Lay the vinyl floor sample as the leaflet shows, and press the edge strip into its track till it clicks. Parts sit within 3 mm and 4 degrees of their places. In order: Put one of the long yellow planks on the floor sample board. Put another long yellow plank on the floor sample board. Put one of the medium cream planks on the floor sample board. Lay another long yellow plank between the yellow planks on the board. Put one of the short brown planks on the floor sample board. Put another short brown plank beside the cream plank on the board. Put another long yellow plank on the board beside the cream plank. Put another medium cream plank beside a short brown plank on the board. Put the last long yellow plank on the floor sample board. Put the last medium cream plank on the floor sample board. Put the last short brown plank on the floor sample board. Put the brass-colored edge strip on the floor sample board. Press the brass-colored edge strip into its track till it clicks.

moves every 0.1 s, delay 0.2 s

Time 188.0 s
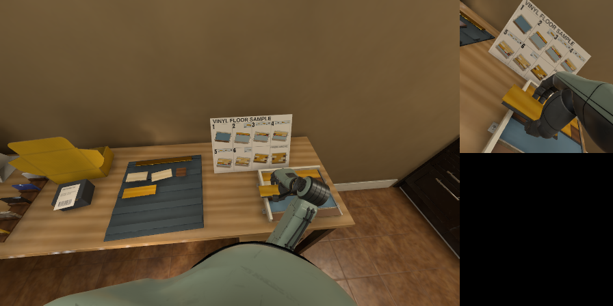C548 R558667349499600504490496599052t519520649i531591650m508591650r487551567e523662263 E523549

R536522506
R519535503
R506538500
R500531499
R498521500
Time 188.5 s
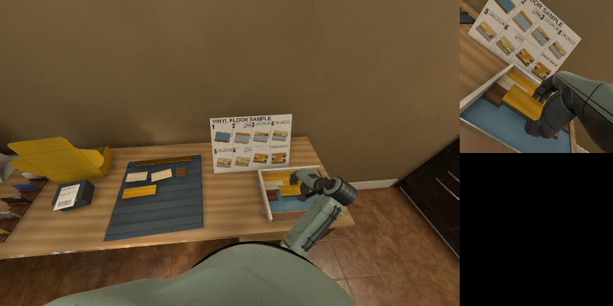C548 R580676352498600505491495599052t519520649i531591650m508591650r487551567e532659268 E523549

R498512500
R499505500
hold
hold
Rt501509499i500496500r500501500
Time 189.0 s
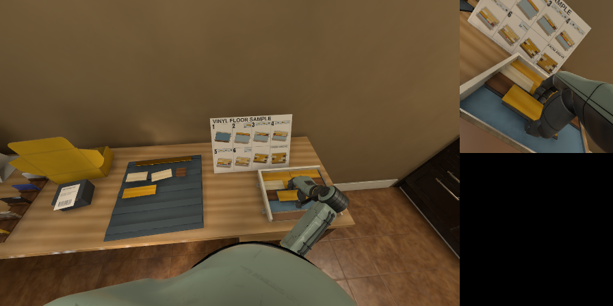C548 R580686352499600505491495599052t519520649i531591650m508591650r487551567e529661265 E523549

Rt500504500i500498500m500498500r500501500
Rt500499500i500501500m500501500r500499500
R500500500r500499500
Rt500499500i500501500m500501500
Ri500501500m500501500
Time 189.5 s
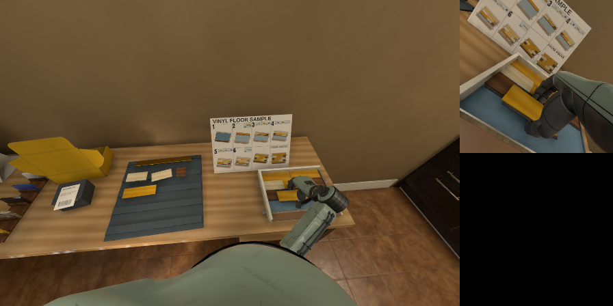C548 R580686352499600505491495599054t519519649i531592650m509592650r487552567e529661265 E523549

Rt500498500i500502500m500502500
Rt500497500i500504500m500504500r500499505
Rr500499506
Rt500499500r500500508
Rr500499506
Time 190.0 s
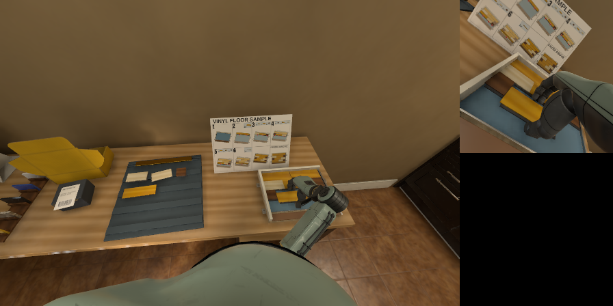C548 R580686352499600505491495599059t519517649i531594650m509595650r487550568e529661265 E523549

R504497500506500501500
R508494499514500501500
R507495502512500501500r500499501
R503498507r500500502
R499500512501500500500r500500502
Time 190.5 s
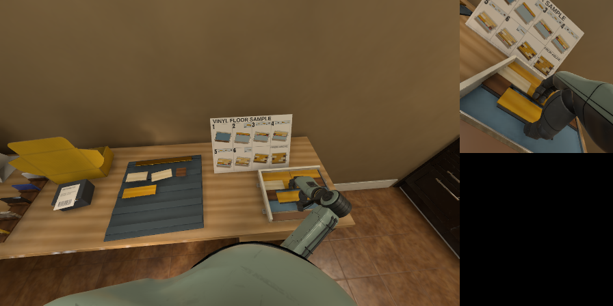C548 R582685352499599515491485598062t519516649i531596650m509597650r487549577e529662262 E523549

R495501513
R493500511
R493500509
R496500505501500500500
Rt501501500
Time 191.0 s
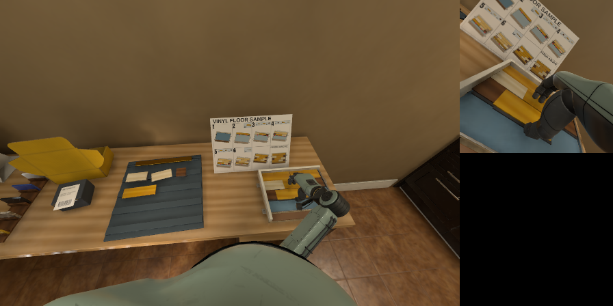C548 R581684358498598519491481598062t519515649i531596650m509597650r487549579e529661263 E523549

hold
Rt502503500
R499500501t502502500i500502500m500502500
R500494499t502498500i500505500m500505500
R501487497t503494500i500508500m500508500
R501476496t501494500
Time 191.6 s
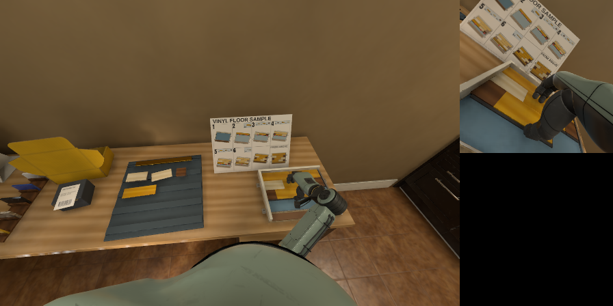C548 R580684360498598520491480598064t518513649i531597650m509597650r487549579e529661264 E523549

R498467496t500496500
R483467499t499499500
R464474503
R452483506499499500500
R448489506
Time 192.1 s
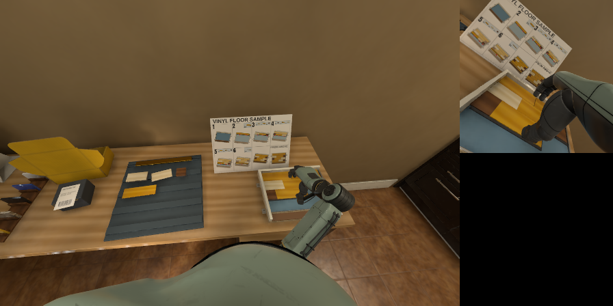C548 R577671358498598520491480597078t520508649i531605650m509605650r487549579e530661265 E523549

R446494506
R446496506r500500501
R447497506500499501500
R447497506
R446498506
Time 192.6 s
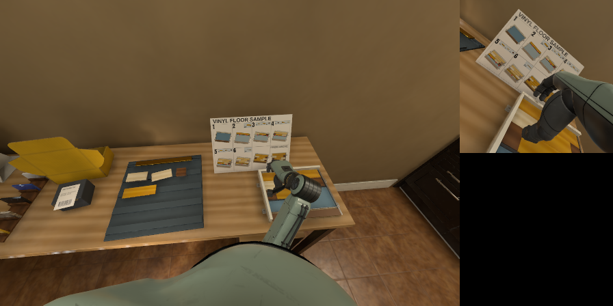C548 R549665361499598519490481598078t520508649i531605650m509605650r487549579e519663262 E523549

R446498506500499500500
R446498506
R447498506500499501500
R447499506
R446499506500499501500
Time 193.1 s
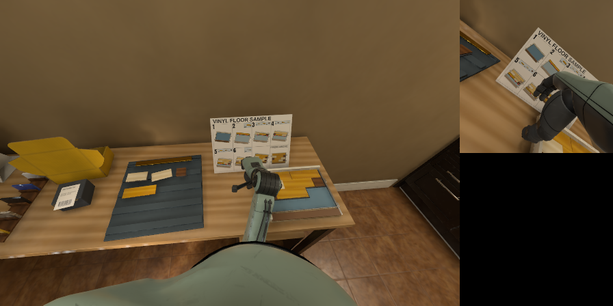C548 R519664364499598519489481598078t520508649i531605650m509605650r487549580e511664258 E523549

R446499506
R447499506500499501500
R447499506
R446500506500499500500
R446501506
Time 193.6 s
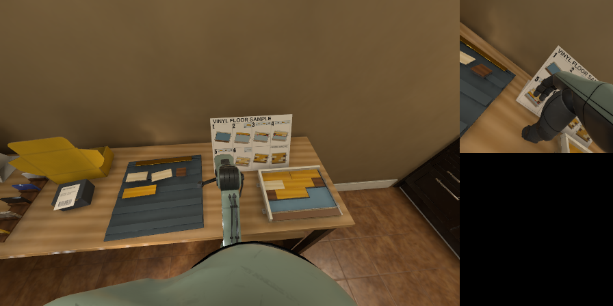C548 R489663367498598518489482598078t520508649i531605650m509605650r487549580e506664260 E523549

R446501506500499501500
R447501506
R447501506500499501500
R447502506
R446503505499499500500
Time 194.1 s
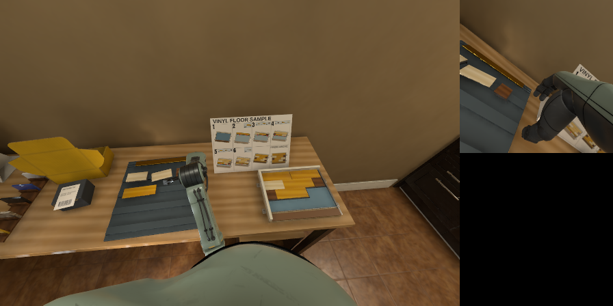C548 R460664370498598518488482598078t520508649i531605650m509605650r487549580e498662267 E523549

R446503505
R447503506500499501500
R447503506
R447503506500499501500
R446503506
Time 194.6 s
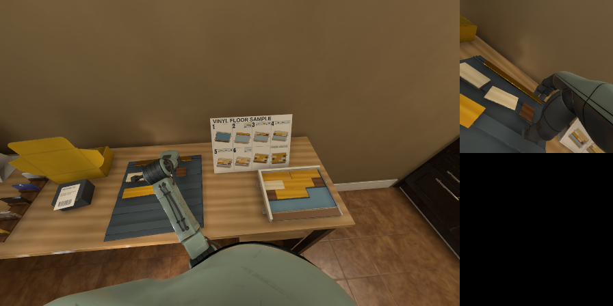C548 R430665373498599516487484598078t520508649i531605650m509605650r487549580e484658276 E523549

R447504506
R447506506500499500500
R447508506
R451512506499499501500
R456517505497499501500
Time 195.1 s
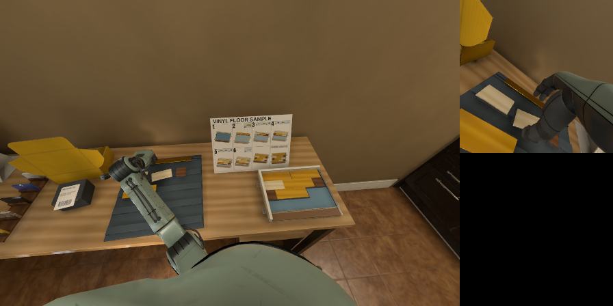C548 R400668376499599515486485598078t520508649i531605650m509605650r487549580e467649283 E523549

R469522505496499500500
R483525504495500500500
R494521502495500500500
R500512502496500501500
R502505501
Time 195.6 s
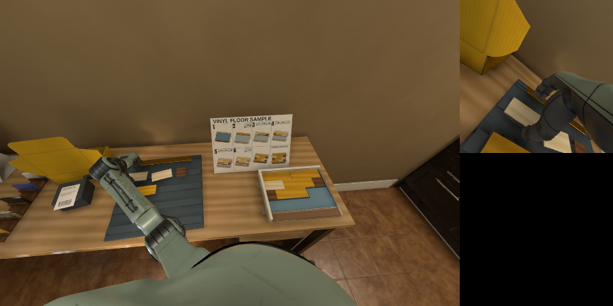C548 R380678378500600509485491598078t520508649i531605650m509605650r487549580e454638289 E523549

R501501500499500500500
hold
R500500500
Rt500501500i500499500m500499500
R501506501t500504500i500496500m500495500
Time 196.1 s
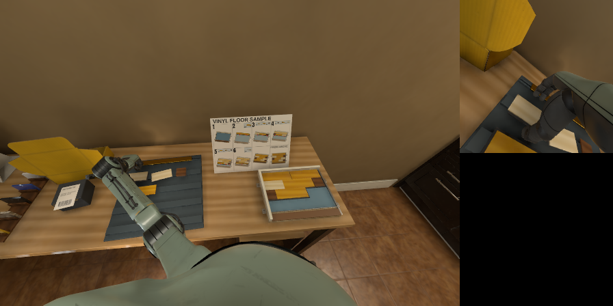C548 R379681378500600505485495599078t520508649i531605650m509605650r487549580e454636291 E523549

R500514502t500508500i500492500m500492500
R500516501t500510500i500490500m500490500
R500513501t500511500i500489500m500489500
R500509500t500509500i500495500m500494500
R500505500t499502500i500495500m500494500
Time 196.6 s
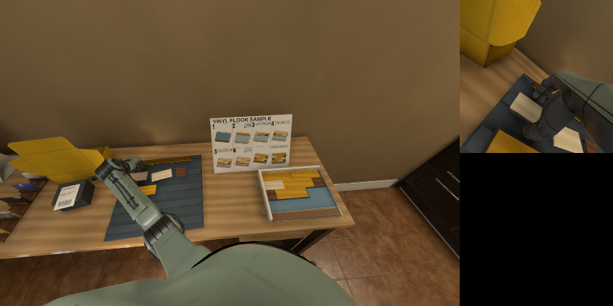C548 R379686379500600504485496599063t520515649i531597650m509597650r487549580e454636291 E523549

Ri499499500m500499500r500500499
R501503500500501500500t500504499i499497499m499497498r500500497
Rt501510498i499496499m499496498r500500496
R500502499500500500500
R500501499t501510499i500495500m500495500r500500497
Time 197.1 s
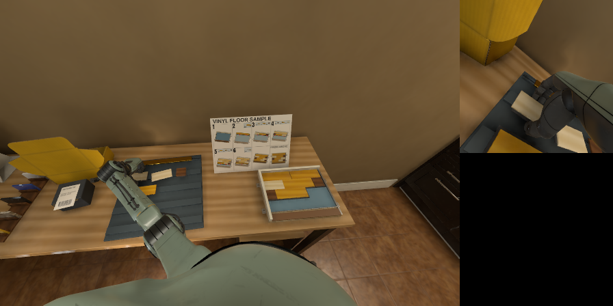C548 R379689379499600505485495599054t519518649i530591650m508591650r487549579e454637291 E523549

Rr500500497
Rm500494499r500500497
Rr500500497
Rr500501497
R500498500
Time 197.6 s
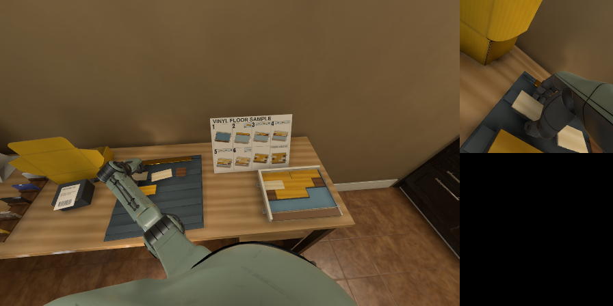C548 R379689379499600505485495599052t519520648i531591650m508591650r487549574e454637291 E523549

R500493500m500495499r500501497
R500484500
R501475500
R513470499r500501498
R528470497
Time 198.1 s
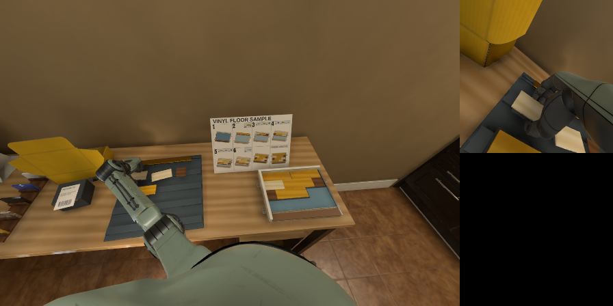C548 R380685379499600505485495599052t520519648i531591650m508591650r487550569e454637291 E523549

R541478495
R550487495
R553492495
R554494495
R554495494499501499500
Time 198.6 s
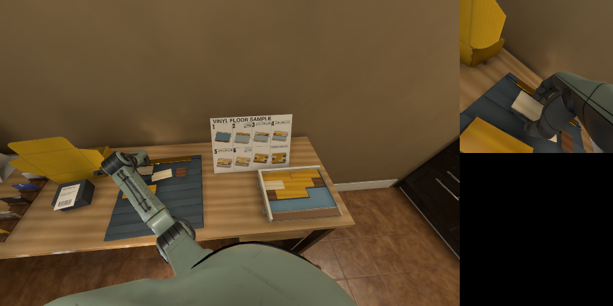C548 R396672377499600505485494599052t520519648i531591650m508591650r487551567e464644288 E523549

R554496494
R555495494
R555496494
R555496495
R555496495500501499500
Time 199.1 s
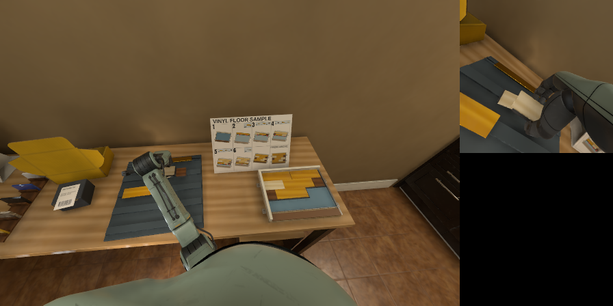C548 R425669374499600505486495599052t520519648i531591650m508591650r487551567e480654281 E523549

R554496494
R554497494
R554497494
R554497495499501500500
R554497495
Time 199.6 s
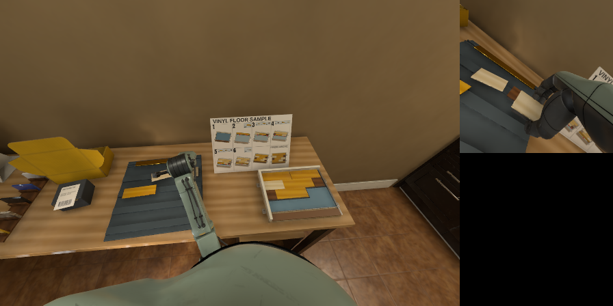C548 R454667371499600506487494599052t520519648i531591650m508591650r487551567e494660274 E523549

R554497494
R553497494
R553497494500501499500
R553498494
R553498495
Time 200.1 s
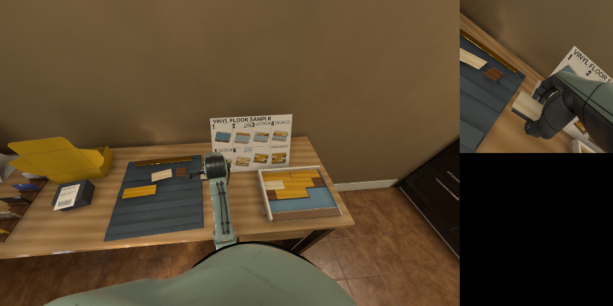C548 R484665368498600505487495599052t520519648i531591650m508591650r487551567e504662269 E523549

R554498495
R554498494
R553498494
R553499494499501499500
R553499495
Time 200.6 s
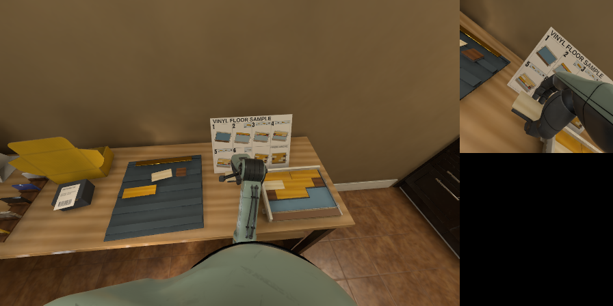C548 R514664365499600505488494599052t520519648i531591650m508591650r487551567e512663267 E523549

R553499495
R553500494
R553500494500501499500
R553500494
R554500494
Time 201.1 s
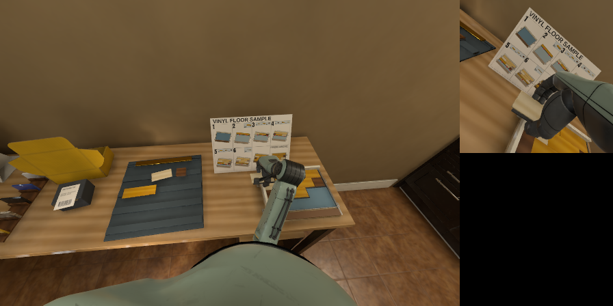C548 R543664362499600505488495599052t520519648i531591650m508591650r487551567e521661270 E523549

R553500494
R553500495500501500500
R553501495
R553501494
R553501494
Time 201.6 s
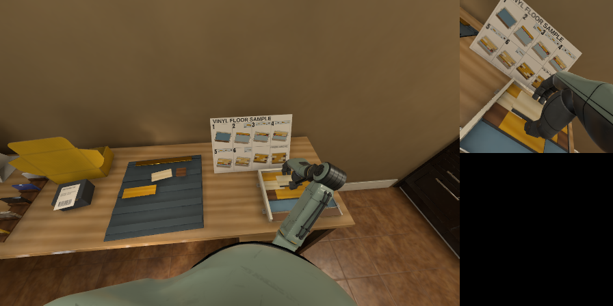C548 R572664359499600505489495599052t520519648i531591650m508591650r487551567e534657274 E523549

R553503494500501499500
R552507494
R550513495
R536525496
R518537498
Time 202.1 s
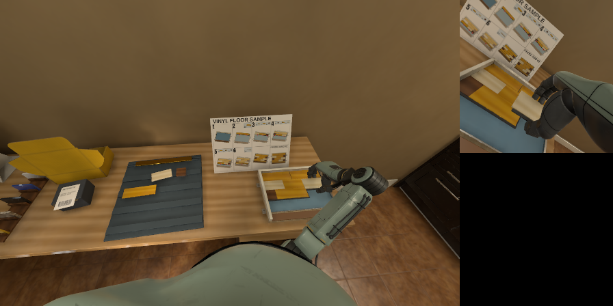C548 R602666356498600505490495599052t520519648i531591650m508591650r487551567e550650277 E523549

R505539499
R499532500
R498521500
R499511500
R499505500
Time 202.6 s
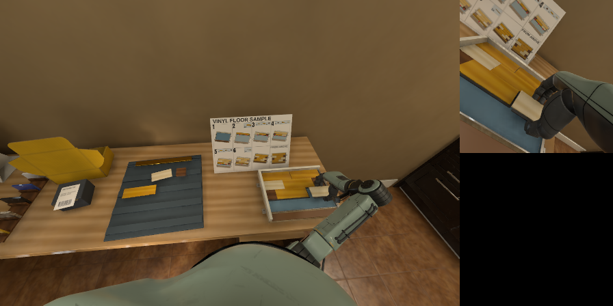C548 R612683355499600505490495599052t520519648i531591650m508591650r487551567e553649276 E523549

hold
hold
hold
Rt500509499m500496499r500501500
Rt500504500i500498500m500498500
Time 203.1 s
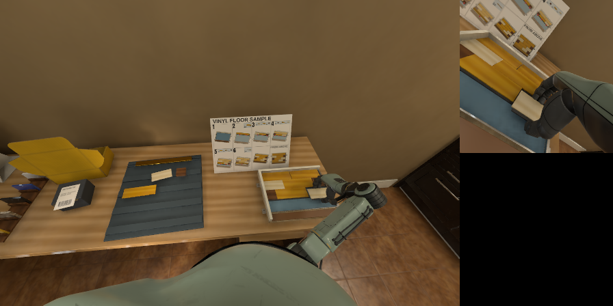C548 R612686355499600505490495599052t520519648i531591650m508591650r487551567e552650275 E523549

Rt500499500i500501500m500501500r500499500
Rr500499500
Rt500499500i500501500m500501500
Ri500501500m500501500
Rt500498500i500503500m500502500
Rt500497500i500505500m500504500r500499503
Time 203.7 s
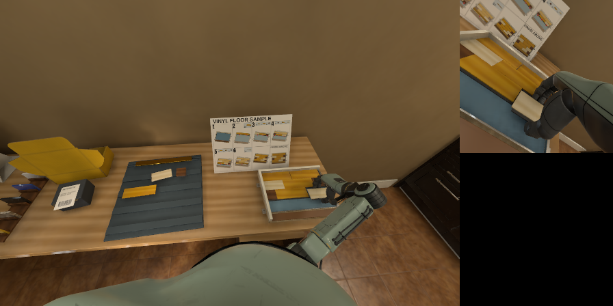C548 R612686355499600505490495599056t519517649i531592650m508592650r487551567e552650275 E523549

Rt500498500i500504500m500504500r500499506
Rr500500508
Rr500499507
R501498500506501500500r500499505
R501495499514501501500
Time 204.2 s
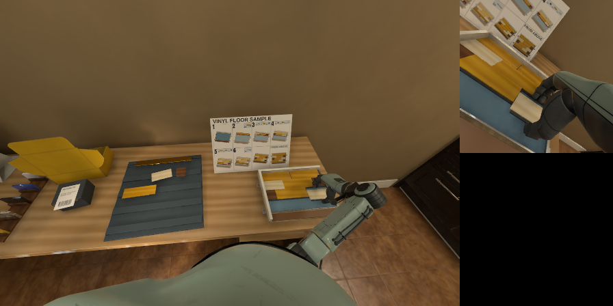C548 R612686355499600505490495599062t519515649i531596650m508597650r487550574e552650275 E523549

R500496501512500501500r500500502
R499499506506500501500
R499500511
R498501513500500500500r500500501
R498500512t500501500
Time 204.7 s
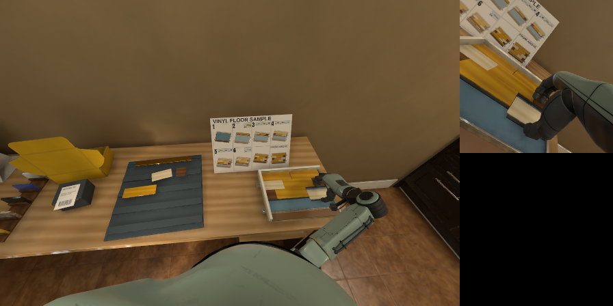C548 R612684358498598520491480598063t519515649i531597650m508597650r487549579e550652272 E523549

R499500510
R500500506
hold
Rt500503500
Rt500504500
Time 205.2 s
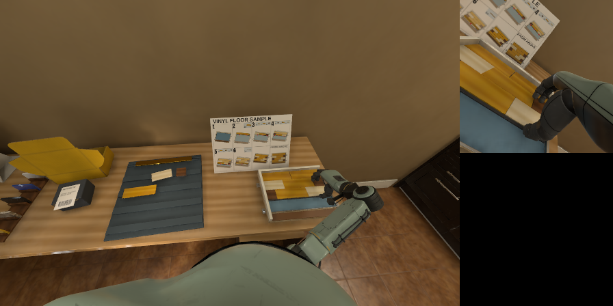C548 R612684363498598519491481598065t520513649i531597650m508597650r487549579e551651275 E523549

R500500500t500503500i500502500m500502500
R500494499t500499500i500505500m500505500
R501487497t500495500i500508500m500508500
R500476496i500506500
R498467496
R483468497
R464474498
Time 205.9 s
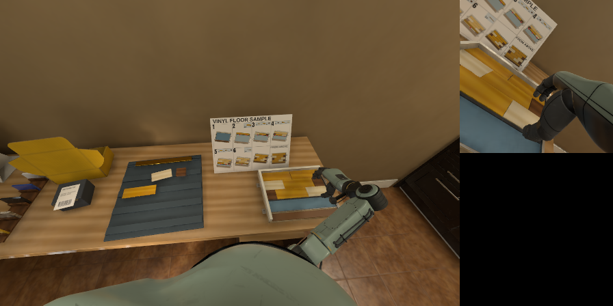C548 R612678361498598520491480598075t520509649i531604650m508604650r487549579e551650274 E523549

R451483499499499500500
R447491500
R446495501
R446497500500499501500
R446497500
